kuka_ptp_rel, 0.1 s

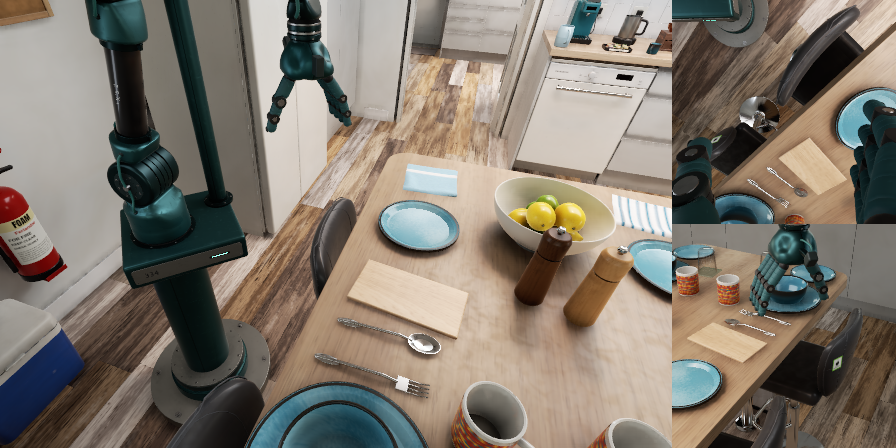R joints -50 6 90 0 84 -40, 306 341 281, 0 0 -100, 0 100 0, 126, tips 0 -76 145, 35 74 147, 12 74 147, -12 74 147, -35 74 147. Camera 978 76 583, -70 35 -62, 43 90 2

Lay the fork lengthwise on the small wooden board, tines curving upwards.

; hold
